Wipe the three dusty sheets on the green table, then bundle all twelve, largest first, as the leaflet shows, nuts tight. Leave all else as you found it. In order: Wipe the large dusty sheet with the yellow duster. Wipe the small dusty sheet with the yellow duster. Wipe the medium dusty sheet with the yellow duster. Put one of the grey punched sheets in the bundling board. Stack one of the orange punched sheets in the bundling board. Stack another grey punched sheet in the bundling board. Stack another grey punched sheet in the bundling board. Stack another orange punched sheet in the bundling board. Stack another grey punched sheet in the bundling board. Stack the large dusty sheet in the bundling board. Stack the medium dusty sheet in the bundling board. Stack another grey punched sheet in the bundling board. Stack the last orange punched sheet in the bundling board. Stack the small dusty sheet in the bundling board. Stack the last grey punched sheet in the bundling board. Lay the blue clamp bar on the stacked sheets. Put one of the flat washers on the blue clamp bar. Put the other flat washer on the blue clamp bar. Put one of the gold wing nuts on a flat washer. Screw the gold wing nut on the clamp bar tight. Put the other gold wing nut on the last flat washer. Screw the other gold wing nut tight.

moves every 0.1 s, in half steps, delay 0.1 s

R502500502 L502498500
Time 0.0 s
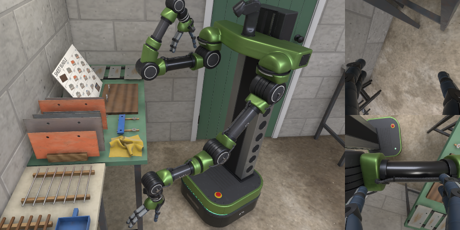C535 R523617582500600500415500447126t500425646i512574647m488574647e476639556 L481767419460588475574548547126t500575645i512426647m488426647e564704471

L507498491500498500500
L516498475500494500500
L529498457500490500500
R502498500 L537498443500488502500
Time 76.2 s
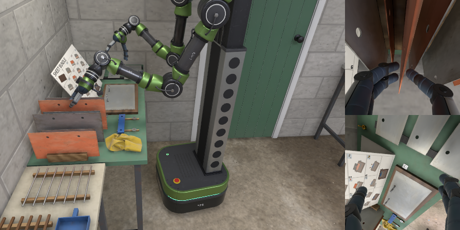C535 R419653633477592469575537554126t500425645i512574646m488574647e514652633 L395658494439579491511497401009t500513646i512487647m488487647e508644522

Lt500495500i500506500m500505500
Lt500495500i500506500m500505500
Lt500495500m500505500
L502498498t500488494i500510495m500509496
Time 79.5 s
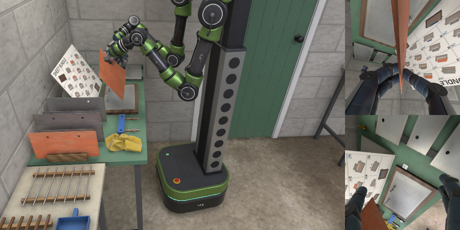C535 R419653633477592469575537554126t500425645i512574646m488574647e514652633 L430633558461574554415494447000t500506644i512493646m488494646e531651527

L567524561495546492500
L575514556495546492500
L572518550497542492500t500471480m500526484
L562536545497534492500
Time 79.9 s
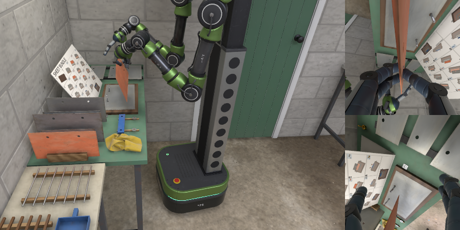C535 R419653633477592469575537554126t500425645i512574646m488574647e514652633 L441640569480578560404497472000t500506644i512493646m488494646e535652527

L543556535500522494500
L522566524500512498500
L509556513
L502532506
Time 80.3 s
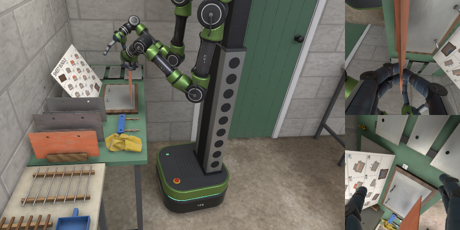C535 R419653634477592469575537554126t500425645i512574646m488574647e514652633 L450648576493579561401500488000t500506644i512493646m488494646e541652526

L502510502500500500500
hold
hold
L500502498500508496500
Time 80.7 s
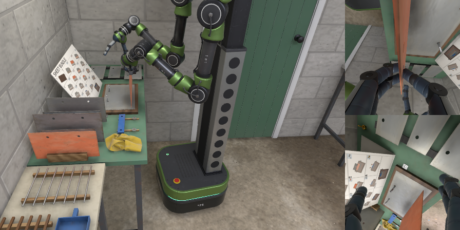C535 R419653633477592469575537554126t500425645i512574646m488574647e514652633 L450653577493579561401500488000t500506644i512494646m488494646e543652525

L494510499501516490500
L480514498502516480500
L464512497504510472500
L447508494503502466500
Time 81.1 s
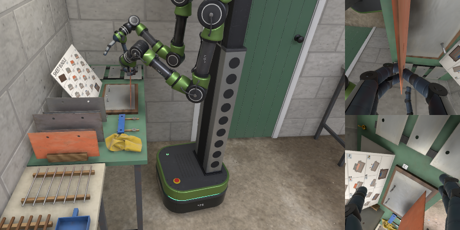C535 R419653633477592469575537554126t500425645i512574646m488574647e514652633 L449655578499579561400504494000t500506644i512493646m488494646e539652526

L435508491503496460500
L429516492501492458500
L427524490498488456500
L427534492497486458500
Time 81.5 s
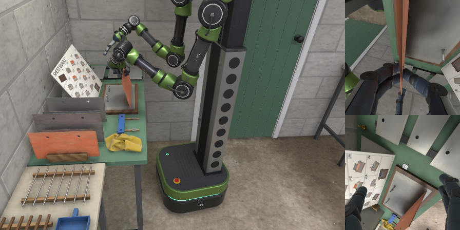C535 R419653633477592469575537554126t500425645i512574646m488574647e514652633 L438657577519575563404528495000t500506644i512493646m488494646e521649529

L429540492495484458500
L433550493493482460500
L437558495489482461500
L441566495485482463500
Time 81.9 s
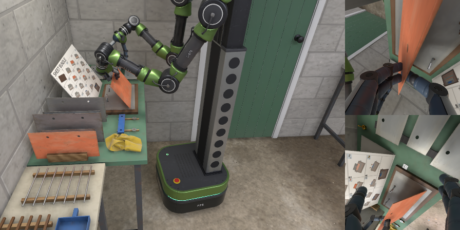C535 R419653633477592469575537554126t500425645i512574646m488574647e514652633 L426663575532570564416552486000t500507644i512494646m488495645e504642530

L446568496483484465500
L458566497483486469500i500527484m500524486
L470554498486490477500
L484532497489494487500
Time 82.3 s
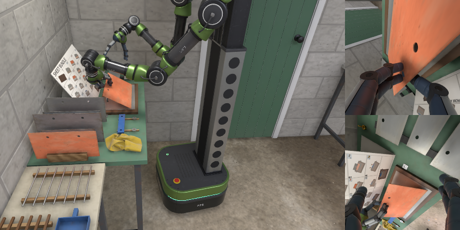C535 R419653634477592469575537554126t500425645i512574646m488574647e514652633 L417674575541567562429566476000t500508645i512494646m488495645e490632533

L494514499
Lt500467478i500526485m500523487
L502498498498498504500
L502498498499498506500
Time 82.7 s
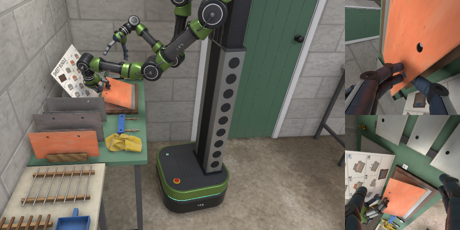C535 R419653634477592469575537554126t500425645i512574646m488574647e514652633 L414680575546566560437571470000t500509646i512494646m488495645e485628534

hold
hold
hold
L504498496
L503500494498500502500
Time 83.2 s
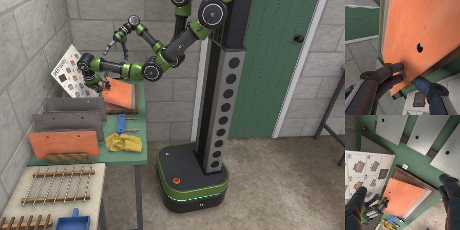C535 R419653634477592469575537554126t500425645i512574646m488574647e514652633 L414680575545566560436571469000t500509646i512494646m488495645e486629534

L503502494498500500500
L504504496500500498500
L502506498500500498500m500522488
L502508498500500498500
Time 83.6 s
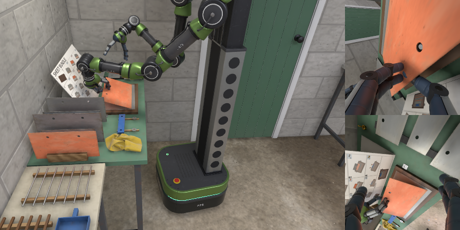C535 R419653634477592469575537554126t500425645i512574646m488574647e514652633 L414680574546565560438572469000t500509646i512494646m488495645e485628533

L502508498500500496500
L504508498
hold
L504502500498500502500
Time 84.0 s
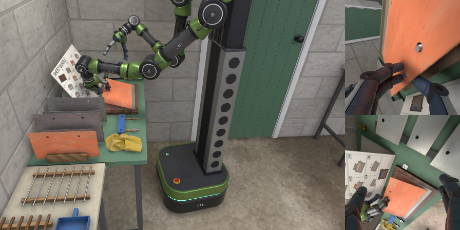C535 R419653634477592469575537554126t500425645i512574646m488574647e514652633 L414682574548563560441574469000t500509646i512494646m488495645e483626533

hold
Lt500466476
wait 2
L504506500500500502500t500481490i500514494m500511495
L506512501t500500501i500501500m500501500
